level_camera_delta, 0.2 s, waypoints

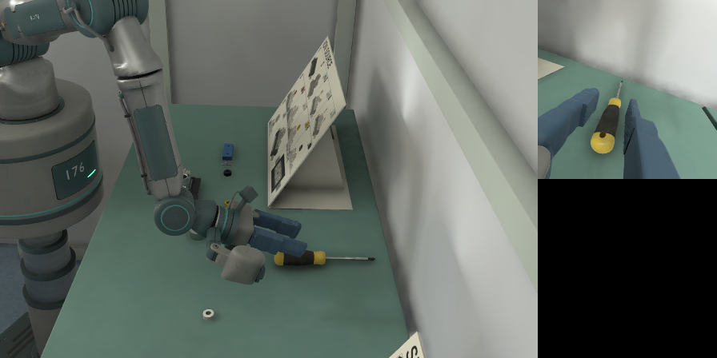R 76 723 907, 92 37 7, 7 0 -100, 45. Camera 1601, 1 53 85, 100 -3 0

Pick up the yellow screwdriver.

R500502500
